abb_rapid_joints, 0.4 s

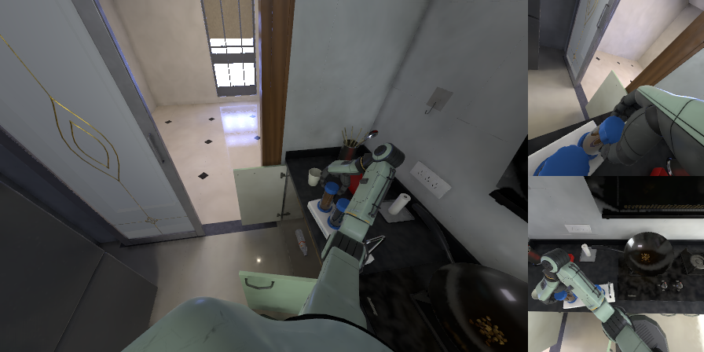R joints -13 47 78 40 -112 -61, 666 261 183, 0 0 -100, -5 100 0, 54, tips 21 18 149, 31 91 150, 8 91 150, -13 52 67. Torso joints 590. Base. Camera 85 62 766, 48 54 -69, 75 -66 0
MoveAbsJ [-12.8,47.3,77.7,39.7,-111.8,-60.7], vmax, fine, tool0;
g_MoveTo 53.8;
Set_thumb [20.6,18.2,149.0];
Set_index [31.1,91.1,150.4];
Set_middle [8.0,91.1,150.1];
Set_ring [-13.3,51.7,67.2];
Set_torso [590.2];
Set_base [0.0,0.0,0.0];

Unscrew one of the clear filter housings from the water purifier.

MoveAbsJ [-14.3,39.2,93.8,28.6,-103.8,-34.5], vmax, fine, tool0;
g_MoveTo 65.8;
Set_thumb [20.2,12.6,149.0];
Set_index [31.1,97.5,150.4];
Set_middle [8.0,97.4,150.1];
Set_ring [-13.3,49.7,73.2];
Set_base [0.3,0.0,0.0];
